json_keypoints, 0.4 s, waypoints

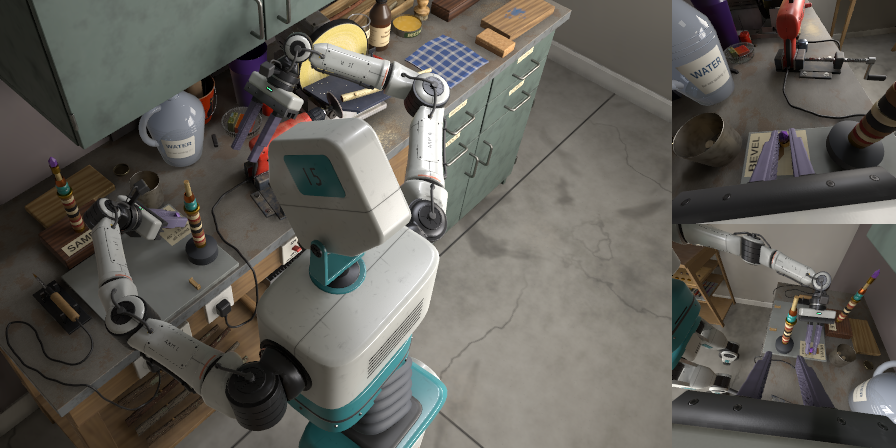R 489 -194 257, 6 66 -74, 100 -8 0, 44. L 618 -63 34, -1 -71 -71, -100 1 0, 18. Base. Camera -377 598 1436, 38 -50 -78, -78 -63 2
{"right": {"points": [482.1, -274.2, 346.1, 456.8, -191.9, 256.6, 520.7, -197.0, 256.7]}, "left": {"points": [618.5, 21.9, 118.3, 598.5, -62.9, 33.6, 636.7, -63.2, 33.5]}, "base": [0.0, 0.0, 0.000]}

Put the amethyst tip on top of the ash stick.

{"right": {"points": [482.2, -274.2, 346.0, 456.9, -191.8, 256.6, 520.7, -197.0, 256.7]}, "left": {"points": [585.7, 50.8, 239.4, 574.5, -52.3, 178.2, 594.7, -52.5, 178.2]}, "base": [0.0, -0.1, 0.000]}
